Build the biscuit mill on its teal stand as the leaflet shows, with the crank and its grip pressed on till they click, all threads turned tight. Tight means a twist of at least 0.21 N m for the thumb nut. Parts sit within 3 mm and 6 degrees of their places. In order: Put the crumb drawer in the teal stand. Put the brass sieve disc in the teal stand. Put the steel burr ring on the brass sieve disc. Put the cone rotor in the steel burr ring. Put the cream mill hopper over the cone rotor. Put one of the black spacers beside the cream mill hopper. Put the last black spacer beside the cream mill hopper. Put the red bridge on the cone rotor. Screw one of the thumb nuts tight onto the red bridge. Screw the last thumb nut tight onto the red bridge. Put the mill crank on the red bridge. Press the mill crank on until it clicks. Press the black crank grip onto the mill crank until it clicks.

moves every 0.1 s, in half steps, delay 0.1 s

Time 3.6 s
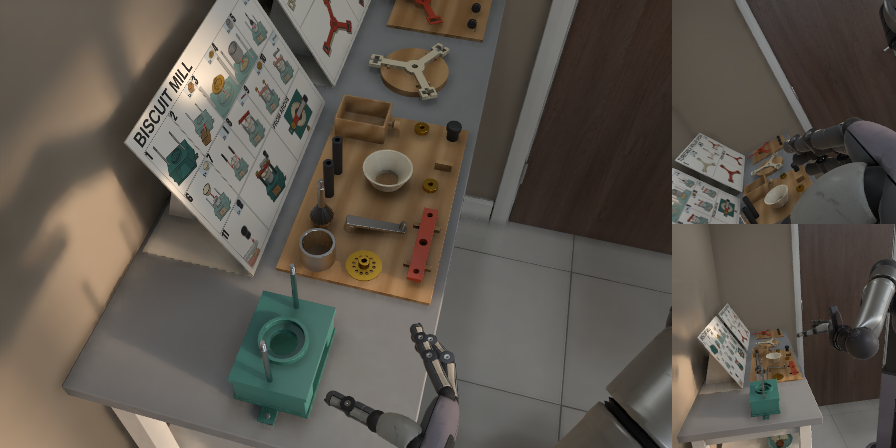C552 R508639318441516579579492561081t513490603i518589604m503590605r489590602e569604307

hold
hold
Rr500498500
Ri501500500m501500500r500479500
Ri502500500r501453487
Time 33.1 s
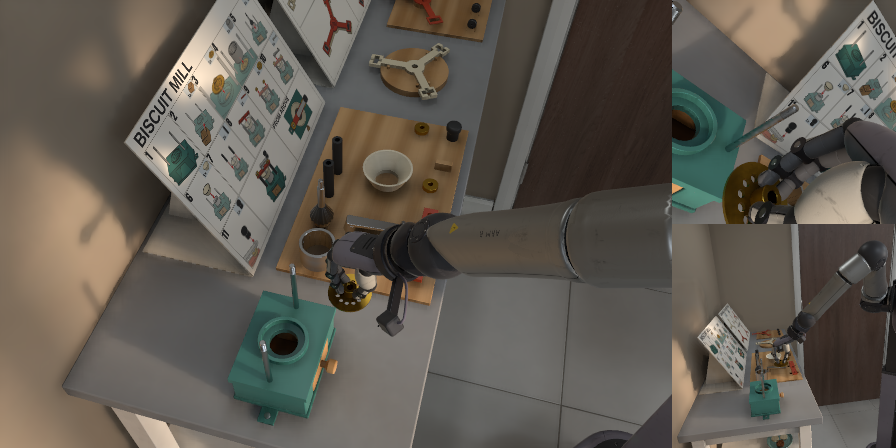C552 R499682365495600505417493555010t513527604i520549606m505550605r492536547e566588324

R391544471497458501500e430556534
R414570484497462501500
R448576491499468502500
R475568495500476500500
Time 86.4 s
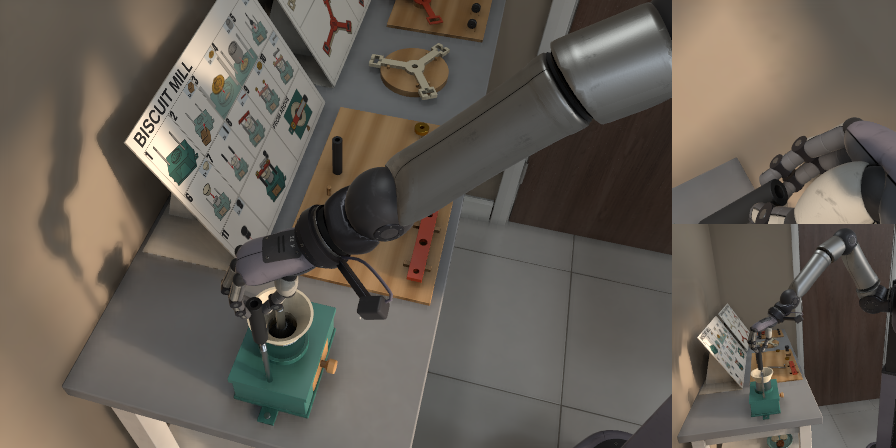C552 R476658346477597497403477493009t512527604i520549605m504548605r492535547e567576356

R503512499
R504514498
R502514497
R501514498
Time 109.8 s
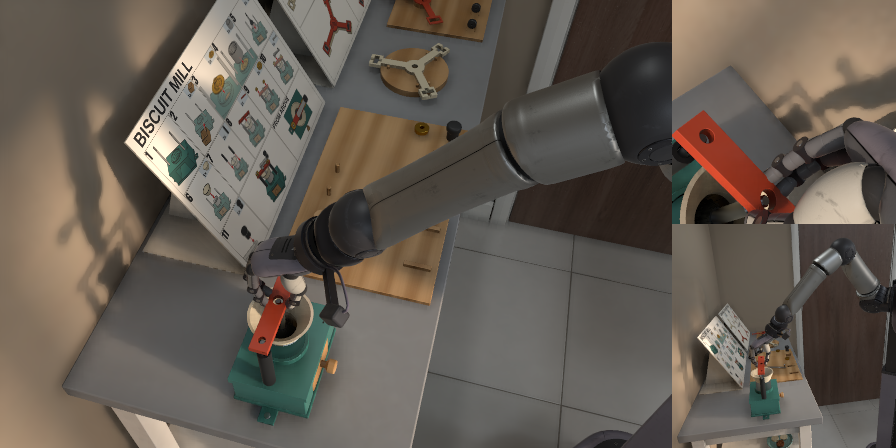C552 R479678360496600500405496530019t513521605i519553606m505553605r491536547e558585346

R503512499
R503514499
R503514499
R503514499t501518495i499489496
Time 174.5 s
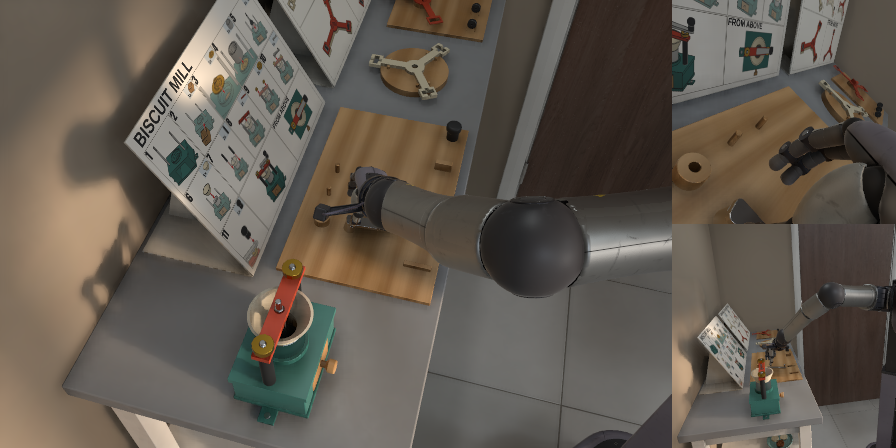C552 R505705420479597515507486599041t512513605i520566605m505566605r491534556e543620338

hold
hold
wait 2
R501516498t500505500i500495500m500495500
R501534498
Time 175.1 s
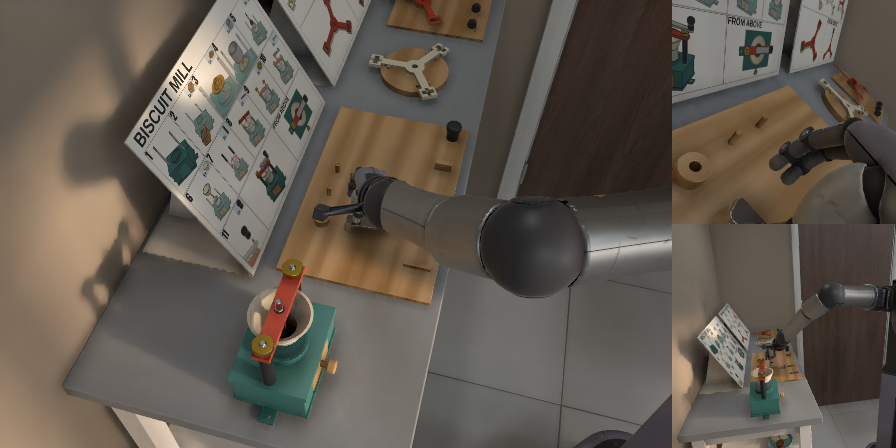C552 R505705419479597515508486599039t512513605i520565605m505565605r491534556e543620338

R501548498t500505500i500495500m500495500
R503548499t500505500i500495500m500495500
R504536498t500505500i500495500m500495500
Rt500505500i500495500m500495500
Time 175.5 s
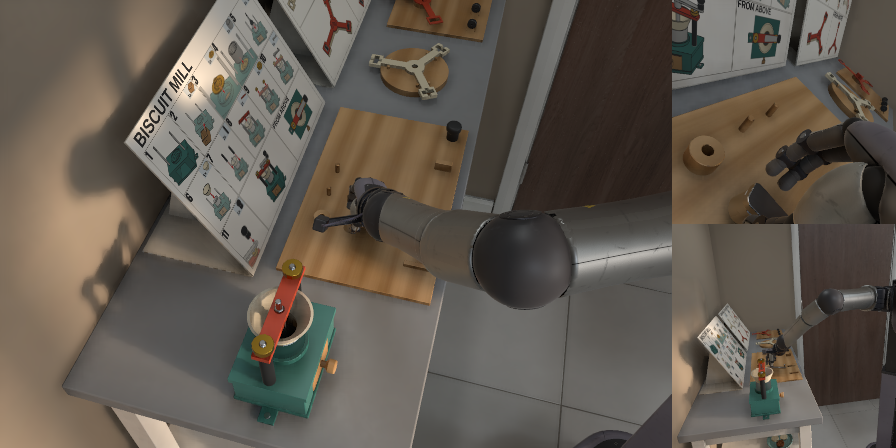C552 R505713419479597515508486599026t513519605i520558605m505558605r491534556e542626338

Rt500505500i500495500m500495500
Rt500505500i500495500m500495500
Rt500505500i500495500m500495500
Rt500501500i500495500m500495500
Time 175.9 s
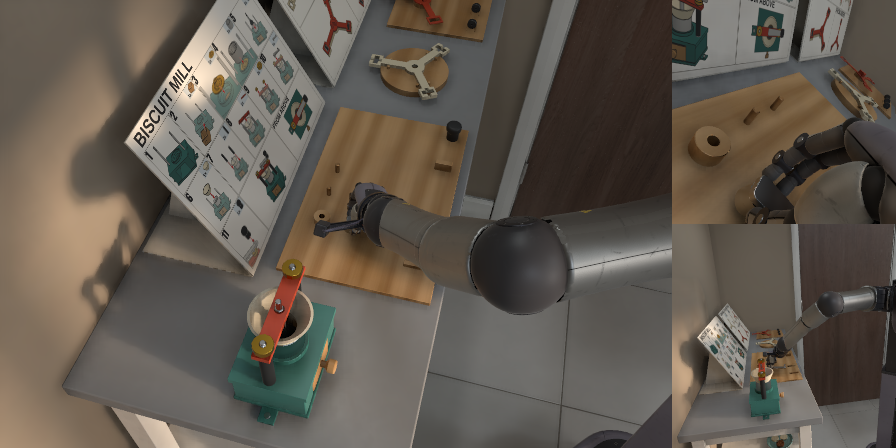C552 R505714419479597515508486599017t513524605i520553606m505553606r491534556e542627338

Rt501507498i499497499m500497499r500500499
Rt502518494i498493497m500493496r500500498
Rt503529488i498489495m500489494
Rt503529487i498487495m500488493r500500497
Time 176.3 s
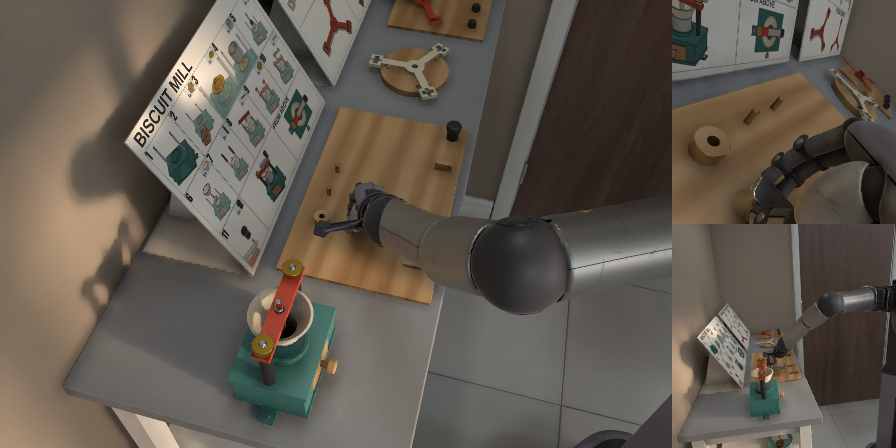C552 R505714419479597515508486599014t513525605i520552605m505552605r491534554e542627338

Rt503528488i498486495m499487494
Rr500500498
Rr500500498
Rr500500498
R501494498
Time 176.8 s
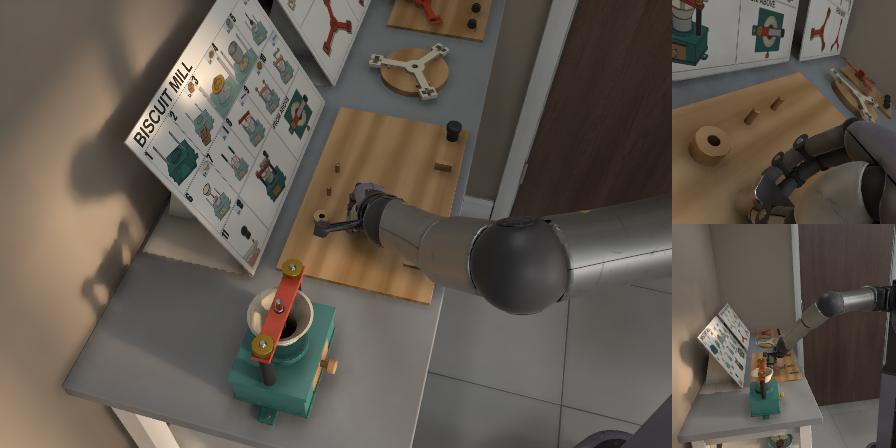C552 R505714419479597515508486599014t513526604i520552605m504552605r491534551e542628338

R499476497500498500500r500501498
R498456492500492500500
R493434478501480496500
R486420464500466493500r500501498
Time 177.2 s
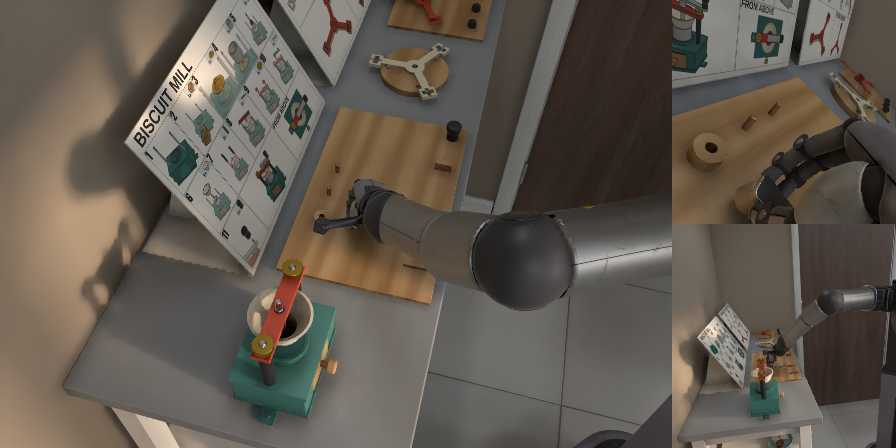C552 R505709418479597514504486599014t513526604i520552605m504552605r491535549e542623338

R479412449501456488500
R476408440501450488500
R475408434501448488500
R473410430502448487500
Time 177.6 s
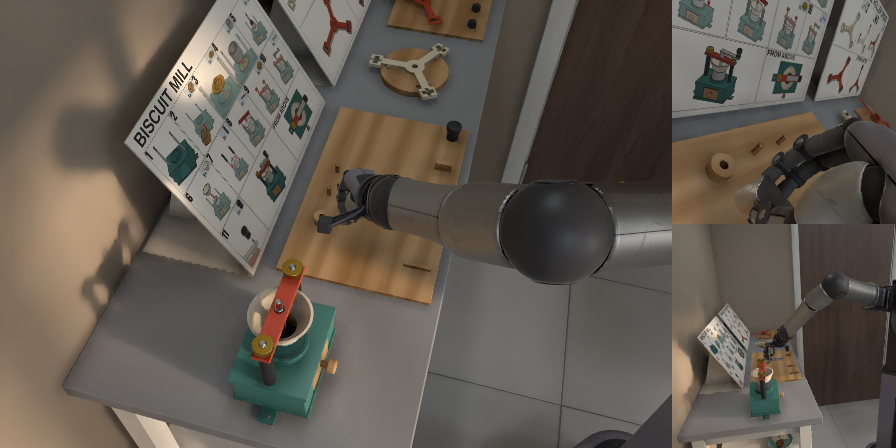C552 R501696410482598510479486597014t513526604i520552605m504552605r491536547e547608336

R470412428504448488500
R469416425504446488500
R469418422504446488500
R468422419505446489500
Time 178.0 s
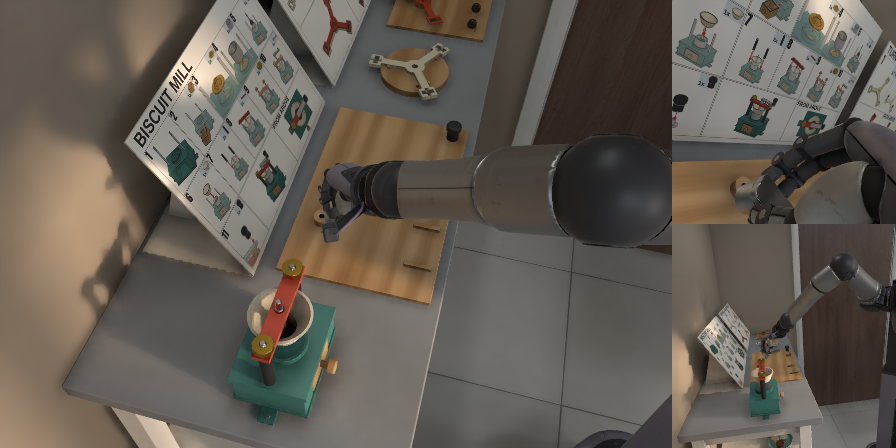C552 R496683399486599507452487587014t513526604i520552605m504552605r491536547e554594335

R467426418507446490500
R466430416507446490500
R464436412507448490500
R462442408508448491500
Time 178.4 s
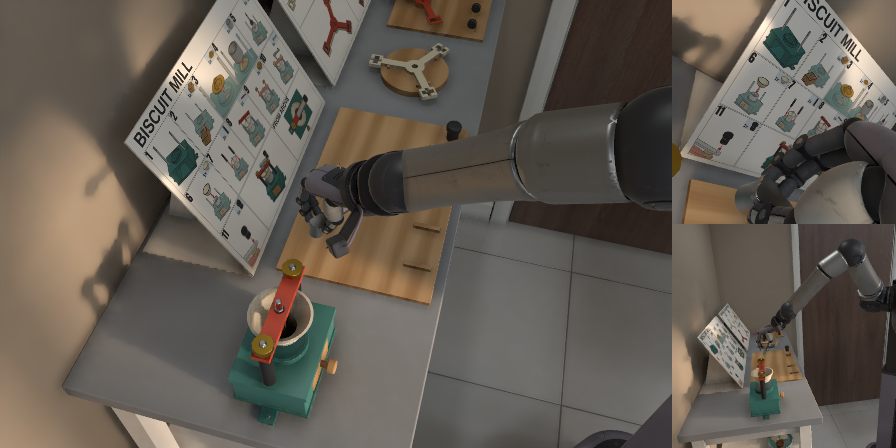C552 R491673386490599507429488569014t513526604i520552605m504552605r491536547e562585336

R460454404510448492500
R460466399510446492500
R462486401510448492500
R465502407509450494500
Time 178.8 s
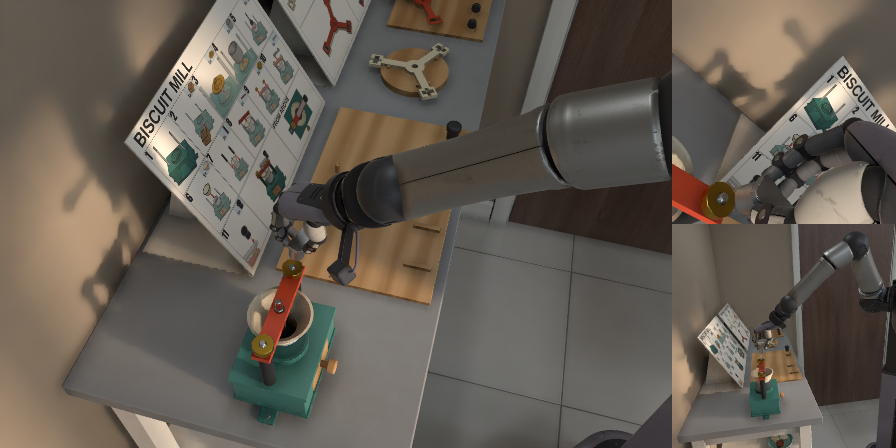C552 R485667371492599510412488546014t513526604i520552605m504552605r491536547e565581338

R470514423508458496500
R478520444507468497500
R488514465504480498500
R495508482
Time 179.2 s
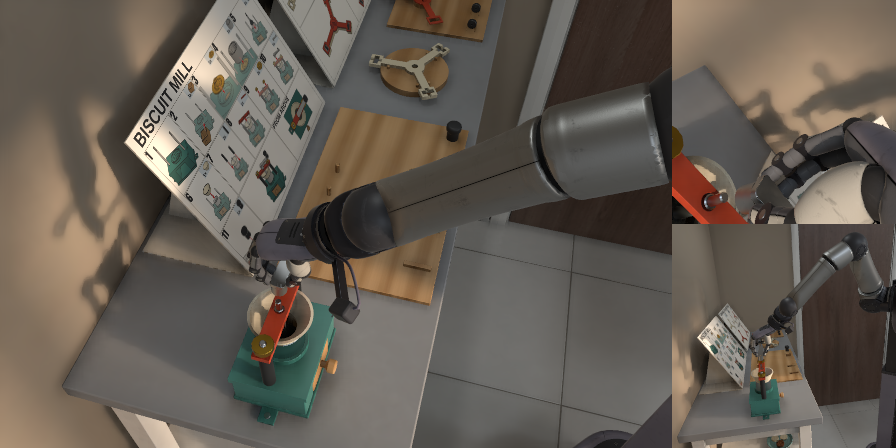C552 R480670361492599512405489528014t513526604i520552605m504552605r491536547e564582338

hold
hold
hold
hold
R503500499498500499500
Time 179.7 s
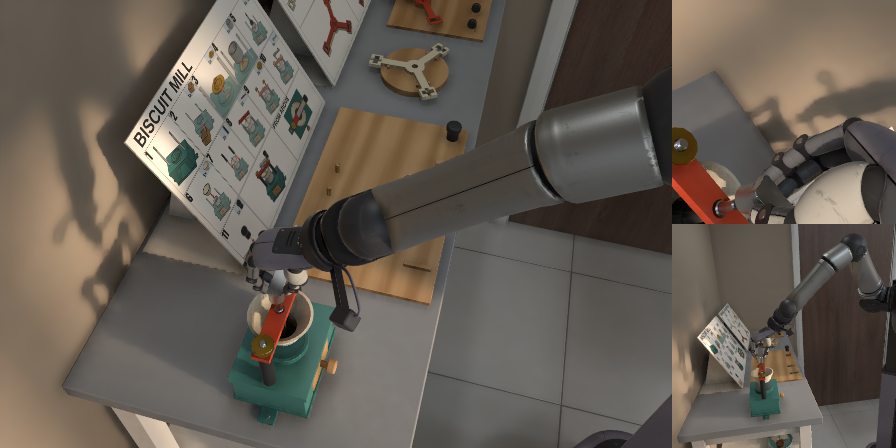C552 R480670360492599512404489526014t513526604i520552605m504552605r491536547e563583338

R502502501497500498500t502527489r500501499
R502504501495498497500
R502506501493498495500
R503508502
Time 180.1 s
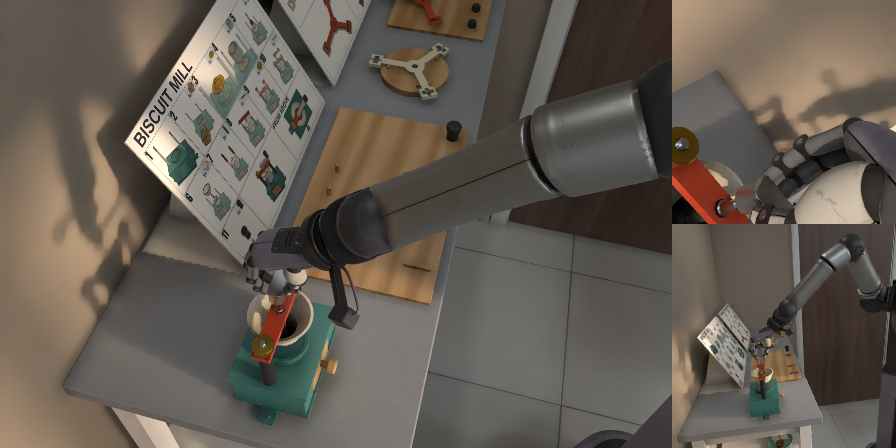C552 R480671361494599510404491526014t512526604i520552605m504552605r491537547e562582341

R503510499
R503510499
R503510499
R503510499
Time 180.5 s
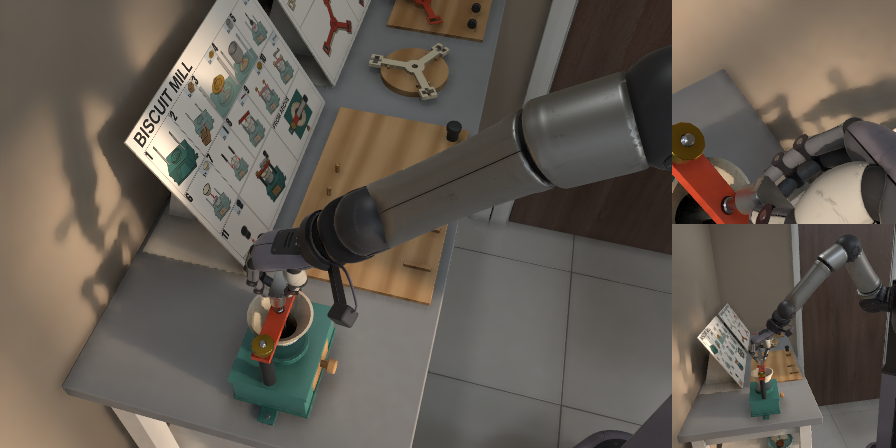C552 R480673361495599508404493525014t512526604i520552605m504552605r491537546e561583342

R503512499
R503512499
R503512499
R503510499
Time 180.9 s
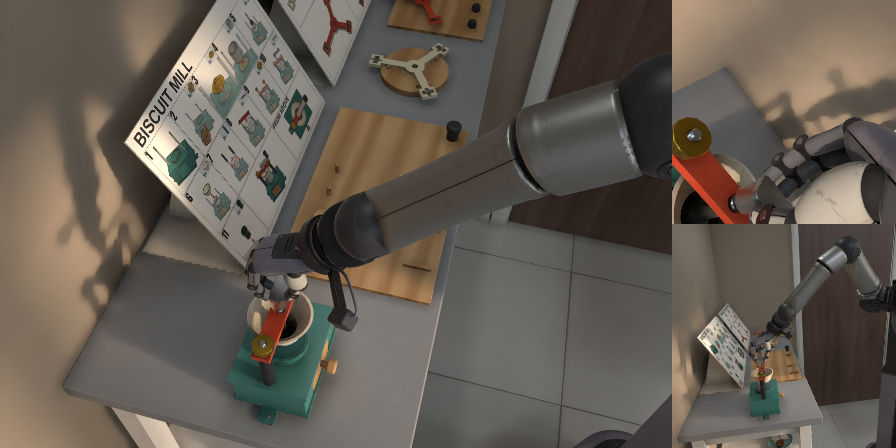C552 R480675361495600508404493525014t512526604i520552605m504552605r491537546e560584341

R503510499
hold
hold
hold
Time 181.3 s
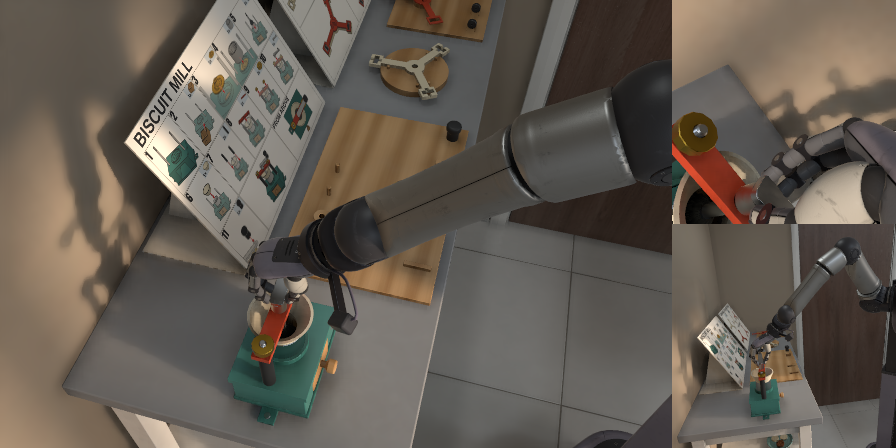C552 R480677361495599508404493525014t512526604i520552605m504552605r491537546e560585341

hold
R501500498
Rt502514496i499493498m500493497
Rt501500500i500499500m500499500
Rt500499500i500502500m500502500
Rt500498500i500503500m500503500
Rt500497500i500504500m500504500
Rt500494500i500506500m500506500r500499502
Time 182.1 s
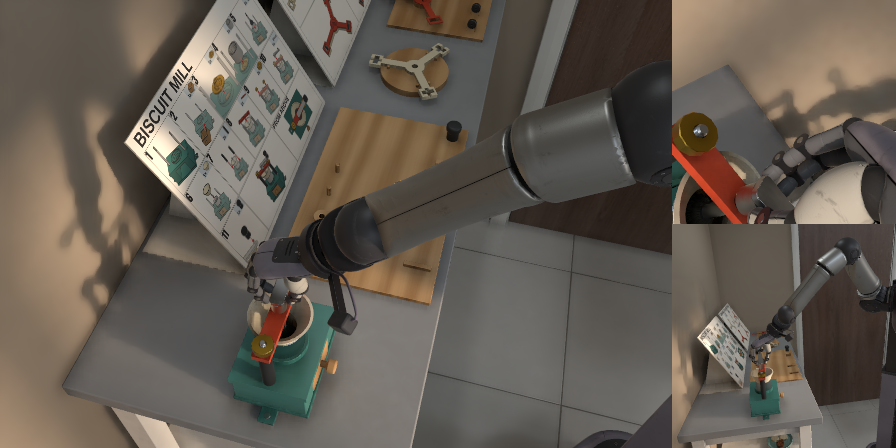C552 R480677361495600508404493525019t512523605i520555605m504555606r491537546e560585341

Ri500504500m500504500r500498505
Rt501497500m501503500r500498506
Ri500501500r500498506
Rr500499504
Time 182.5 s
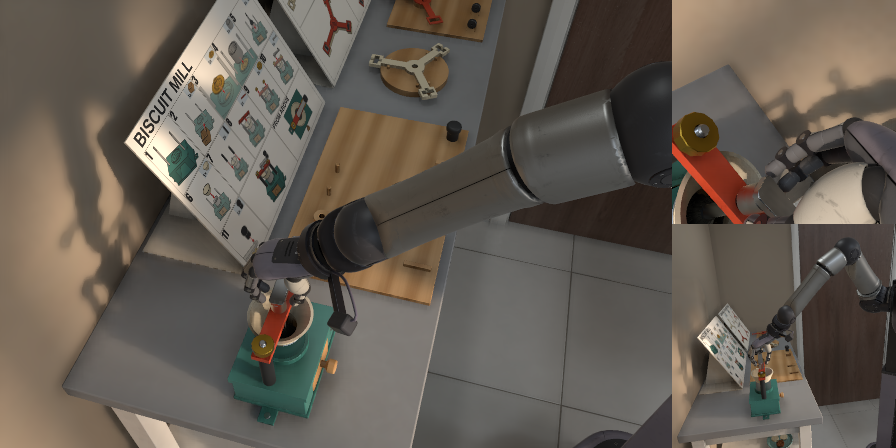C552 R480677361495599508404493525028t512519605i520559605m505560606r491534551e560585341

Rr500500503
hold
R502494497497500498500
R502486497492500497500
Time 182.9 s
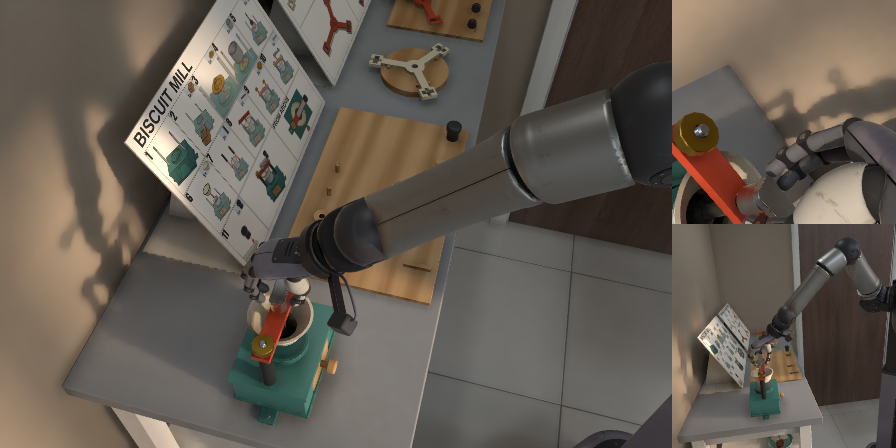C552 R480677361495600508404493525029t513518605i520560605m505560606r491534555e560585341

R501478496487500494500
R501474496486500493500e505480569
R501478496487500494500e504484564
R501484496e504490544
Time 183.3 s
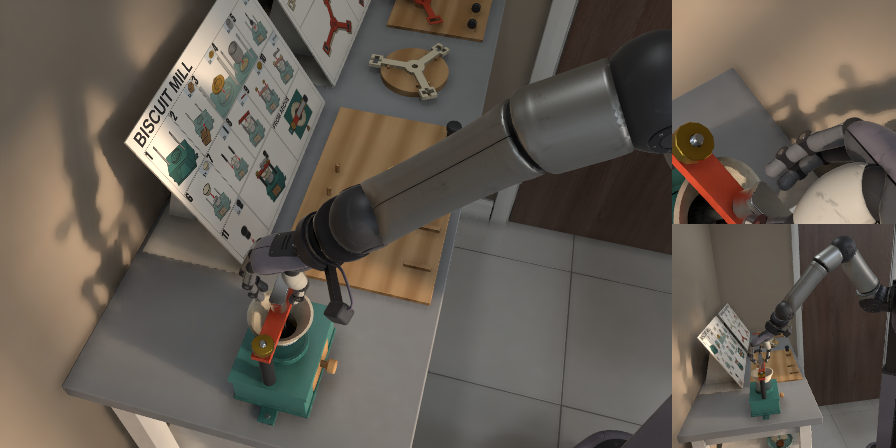C552 R480674360498600502403498526029t513518605i520560605m505560606r491534555e560582350

R502490497497500498500e501496523
R501494498e500498510
hold
hold
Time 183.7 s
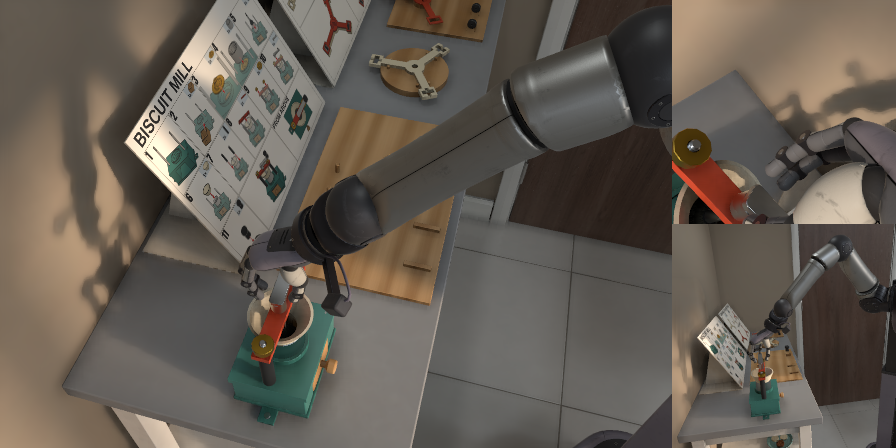C552 R480673360499600500403499526029t513518605i520560605m505560606r491534555e561581352

hold
Rt500506500i500495500m500494500
hold
Rt500506500i500495500m500494500
Rt500505500i500495500m500494500
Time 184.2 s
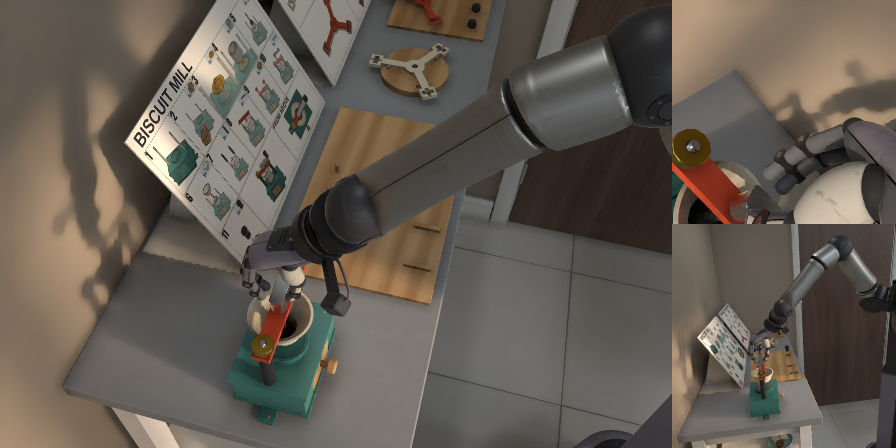C552 R480673360499600500403499526019t513524605i520555605m505554606r491534555e561581352

Rt500505500i500495500m500494500
Rt500505500i500495500m500494500
Ri500496500m500498500
Rt500508498i499496499m500496498
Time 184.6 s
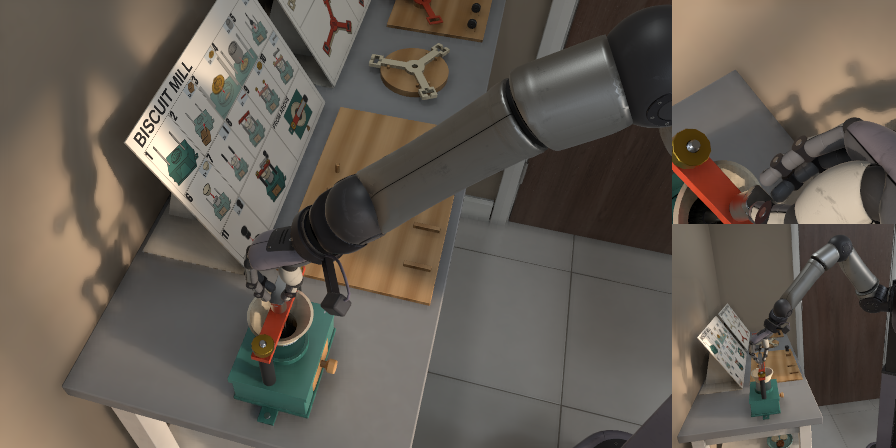C552 R480673360499600500403499526008t513529605i520550606m505548606r491534555e561581352

Rt500503500i500497500m500499500
Rt501509497i499495499m500495498r500500499
Rt502515493i499492497m499492496r500500497
R501500498t500498500i500501500m500501500r500500501
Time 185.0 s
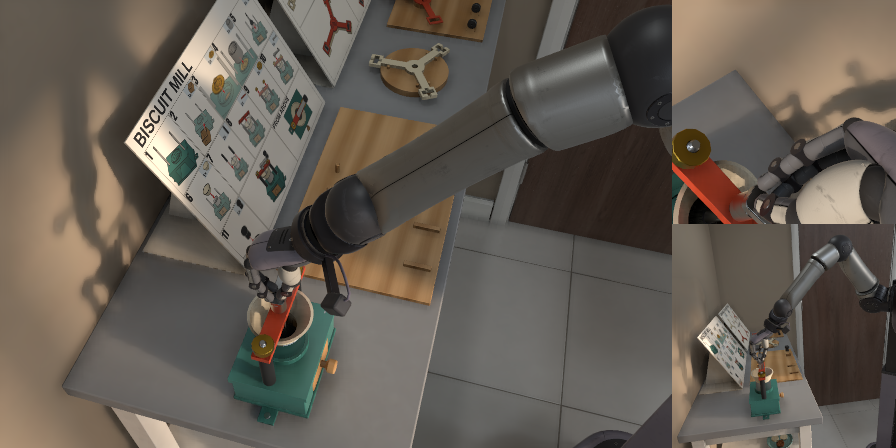C552 R480673360499600500403499526000t513537603i519545605m505544604r491534554e561581352

Ri501502501r500500501
hold
hold
Rt500499501
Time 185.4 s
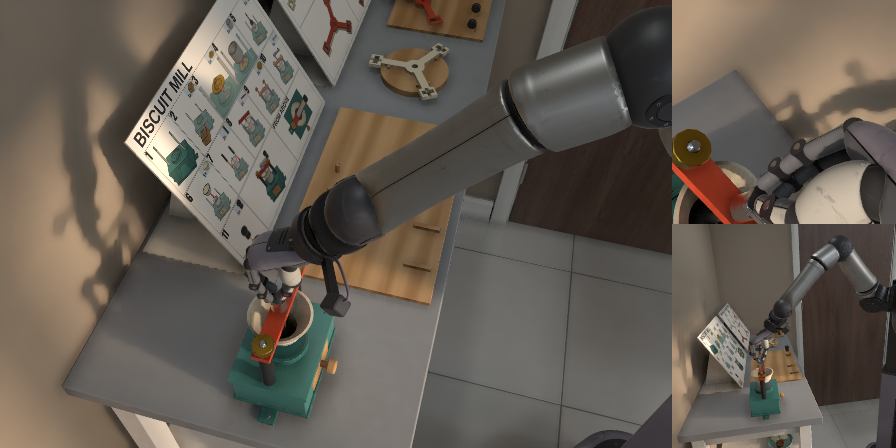C552 R480673360499600500403499526003t513532604i520547606m505547605r491534555e560582352

R503502499
R503506499
R503510499
R503512499
R503516499
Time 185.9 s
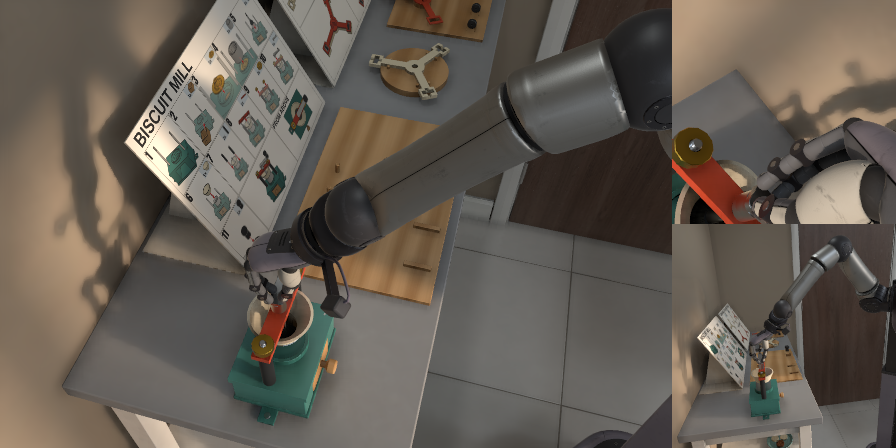C552 R480674360499600500403499526003t513531605i520547606m505547605r491534555e560582352

R503520499i499500499
R503524499
R503530499m500500501
R503530499
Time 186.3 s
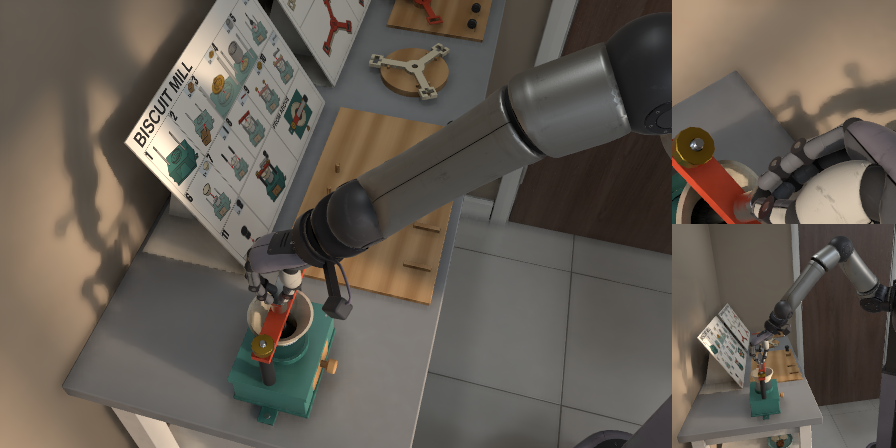C552 R480674360498600500403498526004t512531605i520548605m505547604r491534555e559583351

hold
Rm500501502
hold
Rt501502499
hold
Ri500499501m501501503
R502518501t501492499i500510501m501512503
R503496499t501481499i501519500m501523502
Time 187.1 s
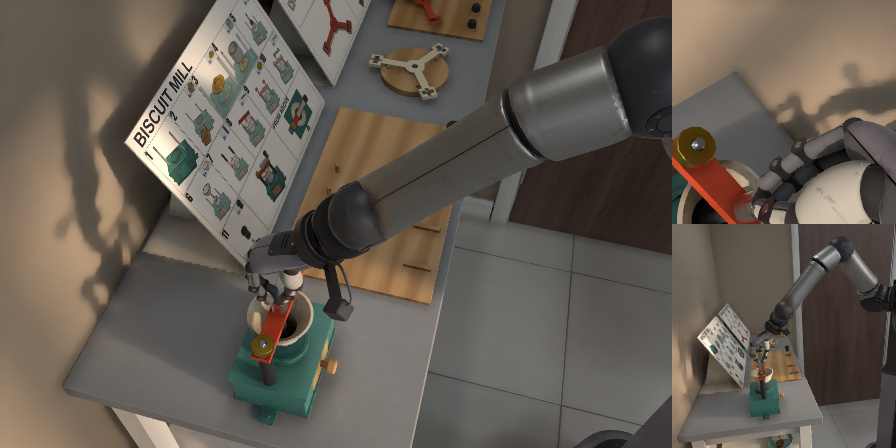C552 R480674360497600500403497525004t512530604i520547605m505546604r491534555e559583351

R511472512500504500500t501473499i502528499m501529502
R522444532503508507500t500480499i501529498m501533500
R542434563504512515500t499492500i499511499m500515499
R567448590507516522500t499500501i499499501m499499500
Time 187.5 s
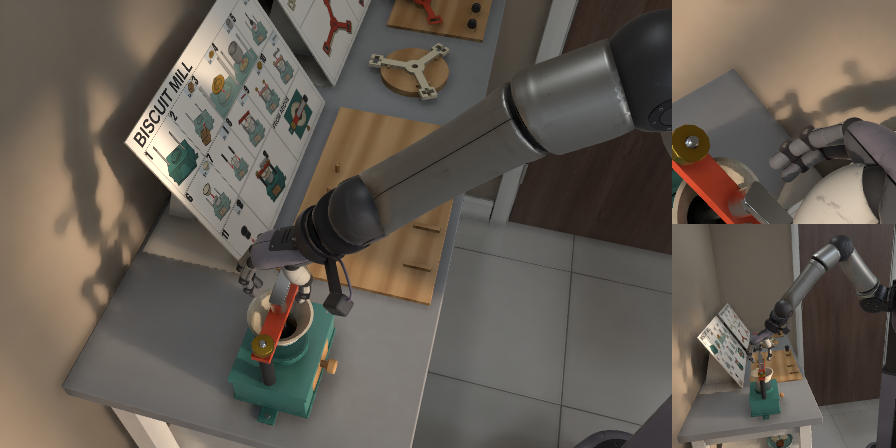C552 R481671362497600501404497528056t513507603i521575604m506577605r491534555e564579351

R581476608508520523500t500502501m499492500
R585500620510522524500i500495501m499492500
R584514624510522524500m500496500
R584522624510522521500t500501500
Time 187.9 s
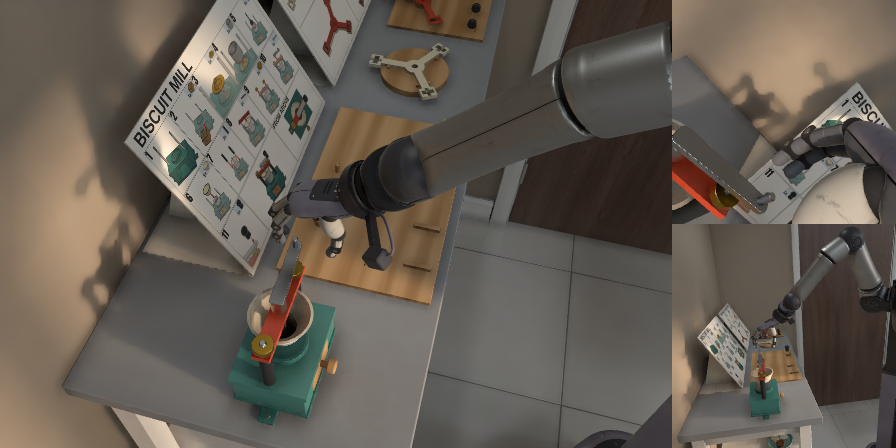C552 R492667379485599506408484537050t513508604i520570605m505571605r491534555e568576344

R585528623511522520500
R585532623510524517500
R585536623509524516500
R584538624508524513500e442548538
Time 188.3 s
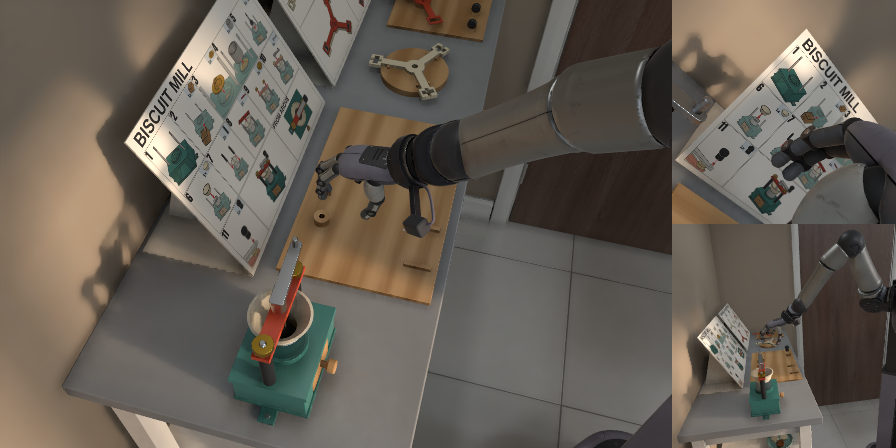C552 R504671398476596513415473546048t513509604i520570605m505570605r491534555e562581344

R583540623508522510500e442548555
R583542623507522507500
R582544620505522503500
R582546620503522502500
